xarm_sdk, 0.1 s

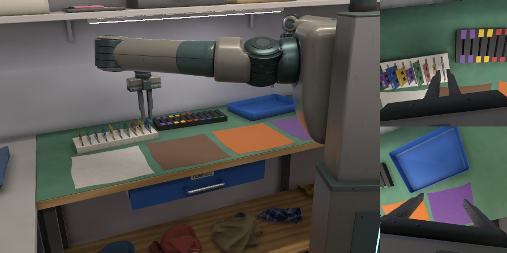R 669 29 159, 0 0 -100, 0 -100 0, 128. L 504 634 79, -1 0 -100, 45 -89 0, 20. Base. Camera -877 389 534, 94 5 -34, 4 -100 -4
right.set_servo_cartesian([668.7, 28.6, 159.4, 179.9, 0.1, 0.0])
right.set_gripper_position(850)
left.set_servo_cartesian([504.0, 634.2, 78.8, 179.9, 0.4, 26.9])
left.set_gripper_position(130)
base.move(0.0, 0.0, 0.0)

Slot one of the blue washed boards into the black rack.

right.set_servo_cartesian([668.5, 28.5, 159.6, 180.0, 0.1, 0.0])
left.set_servo_cartesian([503.1, 634.4, 65.9, 179.8, 0.2, 27.0])
